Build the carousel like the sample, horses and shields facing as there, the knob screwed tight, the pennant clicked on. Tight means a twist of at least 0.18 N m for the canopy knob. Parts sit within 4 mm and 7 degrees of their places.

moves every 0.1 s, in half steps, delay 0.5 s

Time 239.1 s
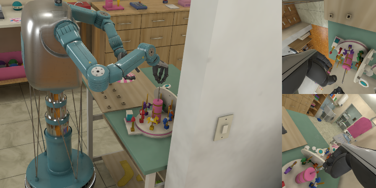C530 R539702638507600497579496562000t512540621i521544623m506547623e465672576 L509709662584517448550437559030t515475624i521431625m504431625e452667763

Rt500497502i500505502m500503501
Rt500499502i500503501m500502501 L500500500
hold
Rt501502501
Rt501503500
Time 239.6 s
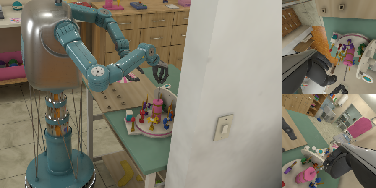C530 R539702638507600497579496562000t513537622i522548624m504549625e465672576 L513709661581512442551436558030t515475624i521431625m504431625e453664760

Rt501501500i500505500m500507500 Lt500503500i500497500m500497500
R505500497504498499500t501494500i499512500m500512500 L489496507t500509500i500491500m500491500e497506513
R511498495510496498500t501490501i499515500m500515500 L475490516t500510500i500490500m500490500e491518531
R523498491522490497500 L453480535502498502500e480526558
R534498488530486495500 L436472553505492505500
R544500484538484494500t500498500 L440472573514468515500
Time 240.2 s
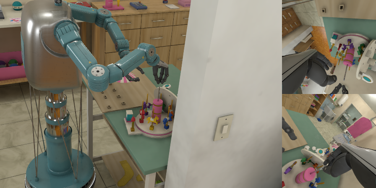C530 R539702638507600497579496562001t514536624i522551626m504551626e465672576 L513709661581513442551436558030t515475624i521431625m504431625e453664760

R546506486540484495500i500501500 L462476586524440525500
R543516490534486496500 L487484589528420535500
R534526498526490498500 L507490585528412543500e522464469
R524534507516494498500 L514494581523410548500e527452457
R513536511508496498500 L516496580517410549500
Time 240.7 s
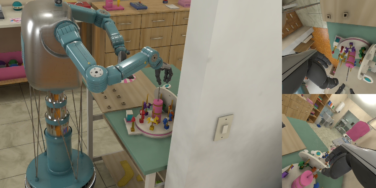C530 R544702636509598515573483566025t515527625i521567626m504567626e464675576 L502704669583517446550436558050t515485624i521421625m504421625e447670774

R507532513 L517498576511410551500e521460456
R503526512 L521500575505410550500e519442465
R501516506 L522500573499410549500e514438472
L525500574492408547500e509458477
L525500574487408544500e503486485
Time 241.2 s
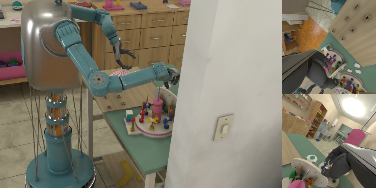C530 R553707636509592539566465566026t515527625i521567626m504567626e467684583 L501703694584552517526435571050t515486624i521421625m504421625e451663768

L525502576483410541500e501488494
L526504578478410538500e500492500
L524504579473408533500
L522506579469408527500
L519508584466408524500
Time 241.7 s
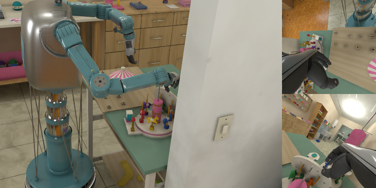C530 R553712638509591539566465566026t515527625i521567626m504567626e467686585 L504704715519577561491440579050t515486624i521421625m504421625e454653761

L516508582464408520500
L514508581462408515500
L510508582461408509500
L508510580460408503500
L504510573461414499500
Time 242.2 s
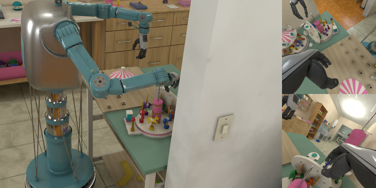C530 R553712638509591539566465566026t515527625i521567626m504567626e467686585 L507705734453584527447448567050t515486624i521421625m504421625e453654766

L501508561466424495500
L499504543476444495500
L500502527485466495500
L501502512491484498500
hold
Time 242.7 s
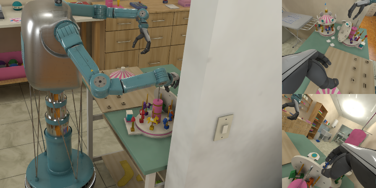C530 R553712638509591539566465566026t515527625i521567626m504567626e467686585 L511707752453575454412458523050t515486624i521421625m504421625e439666791

hold
hold
hold
R501510504
R504520507
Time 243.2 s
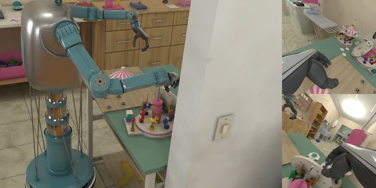C530 R553712638509591539566465566026t515527625i521567626m504567626e467686585 L512707760477566429407463496050t515486624i521421625m504421625e428672801

R505530511502500502500
R505534511
R503534512
R503530512
R503524512
R502520510
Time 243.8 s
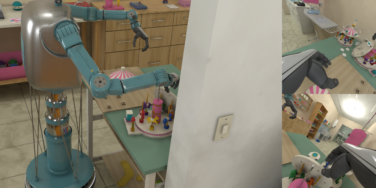C530 R554714639509591539566465566026t515527625i521567626m504567626e467688586 L512707759476566429407463496050t515486624i521421625m504421625e428672800

hold
R500504502
hold
hold
hold
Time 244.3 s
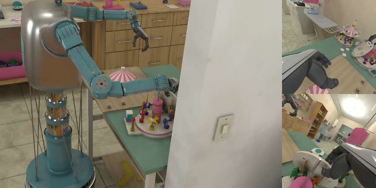C530 R555722642508591540566465566026t515527625i521567626m504567626e468691590 L512707759476566429407463496050t515486624i521421625m504421625e428672800

Rt500506500i500494500m500494500
hold
Ri500494500m500494500
Rt500505500i500494500m500494500
Rt500505500i500494500m500494500
Rt500505500i500494500m500494500
Rt500505500i500493500m500494500
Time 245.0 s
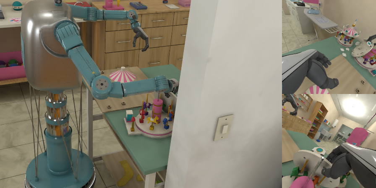C530 R555723643508591540566465566018t515530625i521563626m504563626e468691590 L512707759476566429407463496050t515486624i521421625m504421625e428672800

Rt500501499i500496499m500498499
Rt502517494i499489495m501494497
Rt504534483i498479488m501490493
Rt506544474i498472484m501486492
Rm501486492
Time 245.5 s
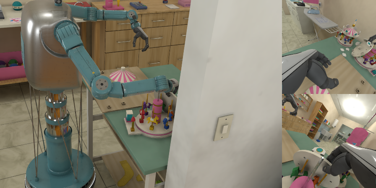C530 R555723643508591540566465566006t515535625i521556626m504556626e468691590 L512707759476566429407463496050t515486624i521421625m504421625e428672800

hold
Ri498472484
Rm500485492
hold
hold
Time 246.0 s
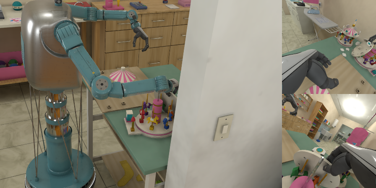C530 R555723643508591540566465566001t515538624i521554625m503554625e468692590 L512707759476566429407463496050t515486624i521421625m504421625e428672800

hold
hold
hold
R500492500
R502482502
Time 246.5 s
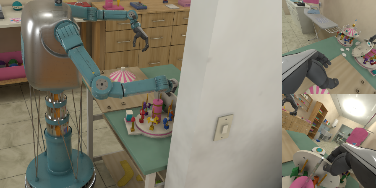C530 R555723643508591540566465566001t516538624i521554625m509554625e468692590 L512707759476566429407463496050t515486624i521421625m504421625e428672800

R504472501
R503468503t507541475m496484491
R501458504
R499452506
R499454506
R499464504
R498478502t508540476m500485492
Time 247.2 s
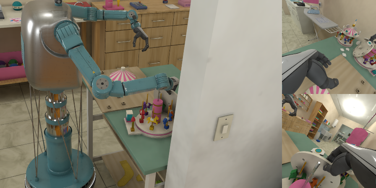C530 R555720643508591540566465566001t515538624i521554625m509555625e468690590 L512707759476566429407463496050t515486624i521421625m504421625e428672800

R498492502502500500500
hold
Rm504488493
R500498500
hold
